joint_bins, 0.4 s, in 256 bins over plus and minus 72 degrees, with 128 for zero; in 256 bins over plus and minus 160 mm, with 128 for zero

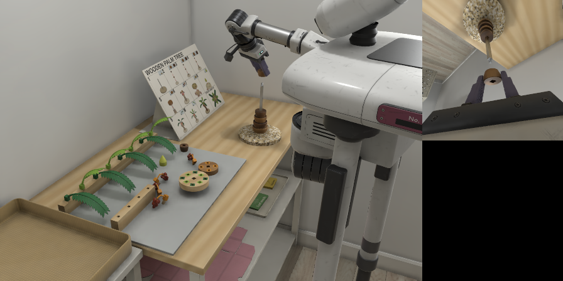R joints 75 114 -86 78 -98 109 -74, 680 -414 269, -15 -50 -85, 96 -30 0, 36. Torso joints 560. Base. Camera -159 865 774, 57 -68 -46, -76 -64 -1

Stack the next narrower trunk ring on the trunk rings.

130 125 125 135 125 124 133 0 128 128 128 128
